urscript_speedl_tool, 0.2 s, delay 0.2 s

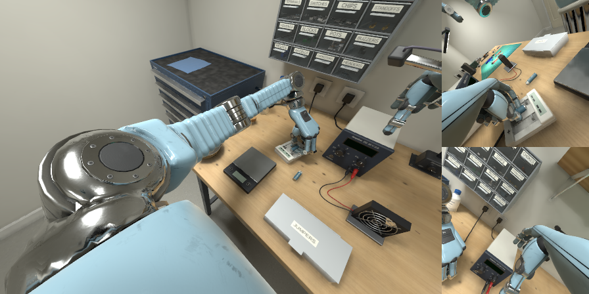R 415 211 286, 0 100 0, 73 0 68, 108, tips 16 23 126, 25 155 127, 7 155 127, -11 156 122, -28 156 103. L 306 450 399, -7 99 13, -53 -15 84, 10, tips 16 -77 126, 25 -103 127, 7 -104 126, -9 -63 63, -21 -61 55. Camera 484, 0 75 66, 100 0 0

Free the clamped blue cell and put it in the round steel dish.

speedl(in_tool([0.001, 0.000, 0.000, 0.00, 0.00, 0.00]), a=5) # right
rq_move(0) # right
set_thumb([0.000, 0.000, 0.000]) # right
set_index([0.000, 0.000, 0.000]) # right
set_middle([0.000, 0.000, 0.000]) # right
set_ring([0.000, 0.000, 0.000]) # right
set_little([0.000, 0.000, 0.000]) # right
speedl(in_tool([0.002, 0.013, -0.058, 0.00, 0.00, 0.00]), a=5) # left
rq_move(255) # left
set_thumb([0.000, -0.007, -0.002]) # left
set_index([-0.001, 0.005, -0.003]) # left
set_middle([0.001, 0.008, -0.002]) # left
set_ring([0.003, -0.002, -0.008]) # left
set_little([0.003, -0.001, -0.007]) # left
